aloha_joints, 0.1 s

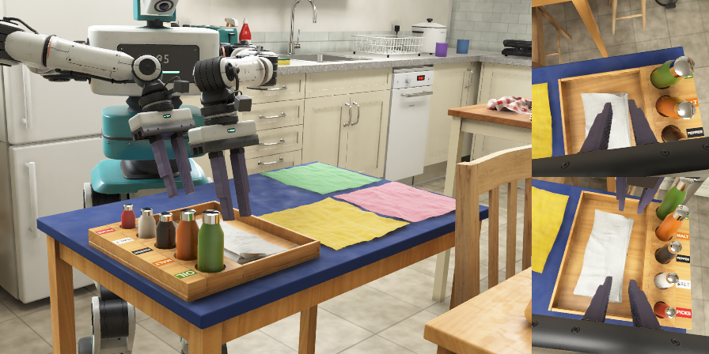R joints 103 23 -103 104 -103 65 59, 518 -8 101, 40 20 -89, 45 -89 0, 31. L joints 92 -4 -88 31 75 -85 -117, 677 71 99, 25 13 -96, 45 -89 0, 30. Torso joints 244. Base. Camera 1791 -220 480, -92 29 -26, 29 96 3
[1.611, -0.077, -1.530, 0.549, 1.305, -1.492, -2.044, 0.24, 1.800, 0.408, -1.792, 1.817, -1.800, 1.128, 1.032, 0.24, 0.244, 0.000, 0.000, 0.000]

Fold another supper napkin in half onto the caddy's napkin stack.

[1.612, -0.078, -1.529, 0.547, 1.305, -1.495, -2.045, 0.24, 1.800, 0.408, -1.792, 1.816, -1.798, 1.129, 1.030, 0.24, 0.244, 0.000, 0.000, 0.000]
